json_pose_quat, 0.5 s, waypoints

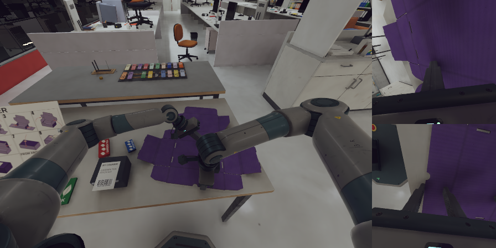R 391 -32 795, 7 -1 -100, 100 1 7, 51. L 592 -33 796, 1 -68 -73, 1 73 -68, 0. Base. Head 7 44. Camera 133 11 1381, 71 9 -70, 12 -99 0
{"right": {"position": [0.391, -0.032, 0.795], "rotation": [0.025, 0.705, 0.709, 0.022], "gripper": 0.051}, "left": {"position": [0.592, -0.033, 0.796], "rotation": [0.008, 0.001, 0.930, -0.367], "gripper": 0.000}, "base": [0.000, 0.000, 0.000], "head": [0.124, 0.776]}

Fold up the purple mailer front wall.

{"right": {"position": [0.403, -0.032, 0.817], "rotation": [0.032, 0.705, 0.708, 0.029], "gripper": 0.048}, "left": {"position": [0.589, -0.032, 0.782], "rotation": [0.000, 0.000, 0.934, -0.357]}}
